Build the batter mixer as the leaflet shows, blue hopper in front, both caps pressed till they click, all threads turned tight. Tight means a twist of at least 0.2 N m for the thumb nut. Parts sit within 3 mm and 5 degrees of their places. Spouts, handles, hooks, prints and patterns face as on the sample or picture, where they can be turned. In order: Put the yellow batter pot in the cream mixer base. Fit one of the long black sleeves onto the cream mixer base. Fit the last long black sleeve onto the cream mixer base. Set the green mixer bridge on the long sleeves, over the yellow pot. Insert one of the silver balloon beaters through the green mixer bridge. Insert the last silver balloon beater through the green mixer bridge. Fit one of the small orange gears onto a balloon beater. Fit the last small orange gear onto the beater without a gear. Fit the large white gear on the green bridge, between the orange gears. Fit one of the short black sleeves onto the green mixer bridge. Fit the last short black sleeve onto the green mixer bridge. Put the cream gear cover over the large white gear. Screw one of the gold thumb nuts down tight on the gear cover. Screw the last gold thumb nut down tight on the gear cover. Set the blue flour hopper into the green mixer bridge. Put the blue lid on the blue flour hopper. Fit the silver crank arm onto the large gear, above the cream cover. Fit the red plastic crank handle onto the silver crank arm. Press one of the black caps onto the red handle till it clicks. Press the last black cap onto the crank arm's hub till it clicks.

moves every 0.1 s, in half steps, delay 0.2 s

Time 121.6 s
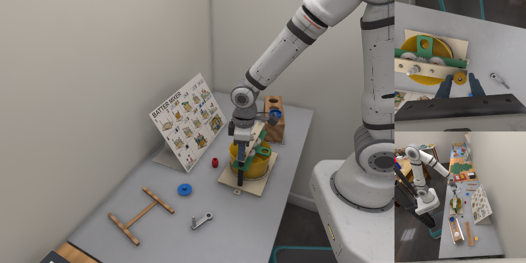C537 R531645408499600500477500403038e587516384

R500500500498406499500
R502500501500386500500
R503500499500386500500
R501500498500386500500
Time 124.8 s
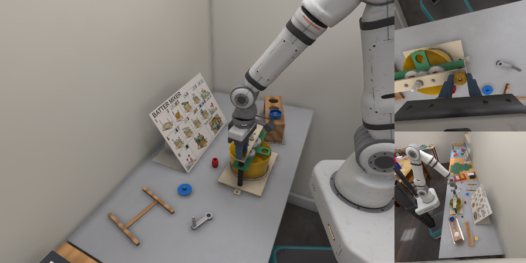C537 R531645409500600501434500425028e587516384

R500500500500616500500
R501500498500616500500
R501500498500614500500
R501500498500614500500
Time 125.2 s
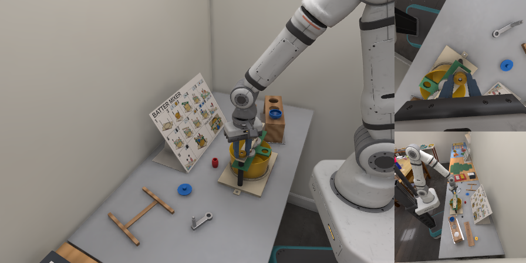C537 R531645409500600500400500509028e587516385

R501500498500616500500
R501500498500616500500
R500500500500616500500
R500500500500616500500
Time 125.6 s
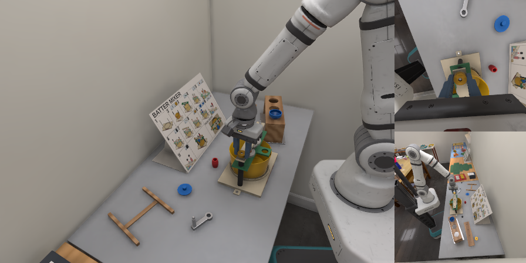C537 R532645408500600500440500580028e587516385

R500500500500614500500
R500500500500614500500
R500500500500616500500
R500500500500616500500
